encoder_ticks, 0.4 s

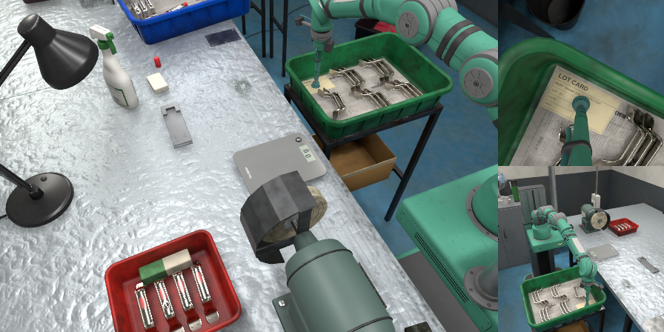R joints -7 62 11 44 -21 75 129, 791 91 763, 0 -1 -100, 60 -80 0, 0. Torso joints 535. Camera -167 677 1661, 60 -19 -77, -36 -93 -5
1966,2748,2173,2543,1804,2905,3519,0,535

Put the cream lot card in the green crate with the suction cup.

1966,2747,2176,2546,1806,2900,3521,40,535
